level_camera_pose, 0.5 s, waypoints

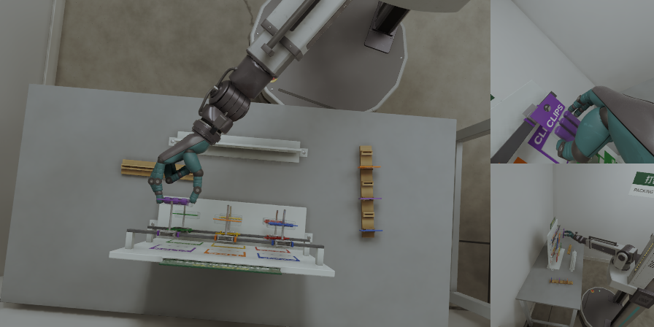R -141 1001 32, 0 8 -100, -100 0 0, 52, tips 15 13 122, 23 80 123, 6 79 123, -8 28 64, -17 31 57. Base. Camera 2066, 0 99 10, 100 0 0
R465750258500508400400500500052t500500500i500500500m500500500r500500500l500500500 B500500500

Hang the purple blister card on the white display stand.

R464752254500508400400500500037t501512499i499494500m500492499r500500499l500500501
